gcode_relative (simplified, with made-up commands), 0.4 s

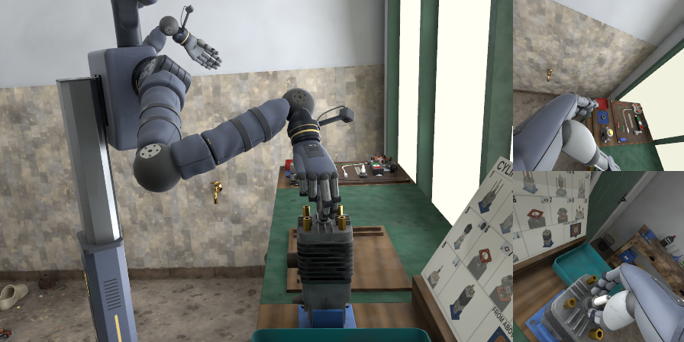R 230 -657 262, 0 0 -100, -29 -96 0, 21, tips 13 28 124, 24 65 126, 6 64 125, -10 42 56, -22 42 51. L 480 371 554, 64 -54 -54, -44 -84 32, 96, tips 15 12 123, 21 -106 124, 4 -106 125, -13 -107 122, -28 -104 102. Base. Camera -273 -1347 576, 45 86 -26, 88 -48 -7

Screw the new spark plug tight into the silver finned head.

T1 G91 G1 X0.2 Y0.0 Z-1.0 A0.2 B0.2 C44.2 S29.3
T1 M100 (thumb) 1.0 -1.2 -0.1
T1 M100 (index) 0.2 3.8 -0.1
T1 M100 (middle) 0.0 3.4 1.0
T1 M100 (ring) 0.2 -1.7 7.8
T1 M100 (little) 0.5 -2.4 6.7
